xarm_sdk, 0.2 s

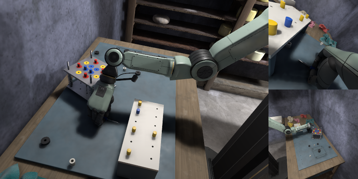R 687 200 891, -1 0 -100, 20 98 0, 1, tips 22 40 129, 24 68 131, 8 52 90, -14 49 79. Base. Camera 547 664 1493, 5 -75 -66, -98 -17 12
arm.set_servo_cartesian([687.2, 200.0, 890.6, -179.9, -0.4, 168.5])
arm.set_gripper_position(5)
arm.move_thumb(22.1, 40.3, 128.7)
arm.move_index(24.4, 68.1, 131.1)
arm.move_middle(8.1, 52.2, 89.8)
arm.move_ring(-13.8, 48.6, 79.5)
base.move(0.0, 0.0, 0.0)

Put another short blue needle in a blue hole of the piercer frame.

arm.set_servo_cartesian([687.3, 199.9, 890.4, -179.9, -0.4, 168.5])
arm.set_gripper_position(0)
arm.move_thumb(22.7, 42.2, 127.1)
arm.move_index(25.0, 66.4, 129.6)
arm.move_middle(8.2, 51.7, 87.3)
arm.move_ring(-13.7, 48.6, 77.0)
